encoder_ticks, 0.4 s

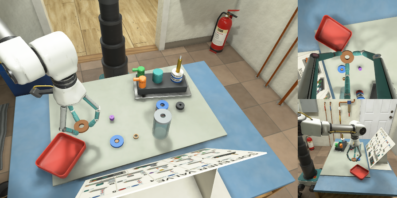R joints 72 37 -83 65 -102 80 65, 630 -218 894, 0 0 -100, -79 61 0, 42, tips 0 -28 198, 23 14 199, -24 14 199. Torso joints 463. Base. Camera 1054 -147 1484, -61 23 -76, 30 95 5
2867,2467,1107,2782,888,2963,2789,42,0,-28,198,23,14,199,-24,14,199,463,0,0,2048

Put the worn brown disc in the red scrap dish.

2848,2475,1120,2651,897,2929,2702,27,0,-19,197,10,7,196,-11,7,195,463,0,0,2048
